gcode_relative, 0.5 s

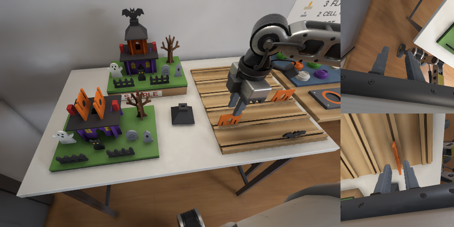R 353 -295 95, 0 0 -100, -99 15 0, 24. L 329 402 167, 0 -1 -100, 17 -98 1, 34. Base. Head -17 50. Camera 114 -22 438, 61 -19 -77, -29 -96 0

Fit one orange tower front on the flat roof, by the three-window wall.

T1 G91 G1 X-0.2 Y-0.5 Z-15.0 A0.2 B0.0 C-0.1 S24.0
